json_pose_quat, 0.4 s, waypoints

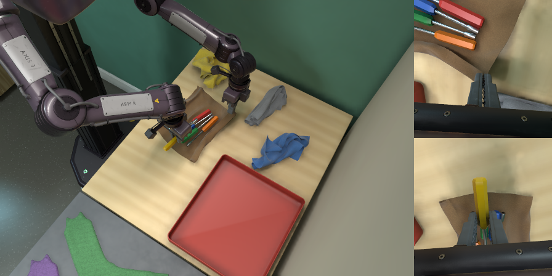R 413 -42 874, 1 7 -100, -99 16 1, 18. L 509 159 863, 0 -17 -99, 1 99 -17, 2. Base. Camera 799 -510 1957, -24 42 -88, 85 53 2
{"right": {"position": [0.413, -0.042, 0.874], "rotation": [0.025, -0.646, 0.763, 0.025], "gripper": 0.018}, "left": {"position": [0.509, 0.159, 0.863], "rotation": [0.001, -0.003, -0.996, 0.086], "gripper": 0.002}, "base": [0.000, 0.000, 0.000]}

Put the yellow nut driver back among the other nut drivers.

{"right": {"position": [0.417, 0.008, 0.869], "rotation": [0.027, -0.627, 0.778, 0.030], "gripper": 0.010}, "left": {"position": [0.508, 0.160, 0.859], "rotation": [0.002, -0.003, -0.995, 0.099], "gripper": 0.000}}
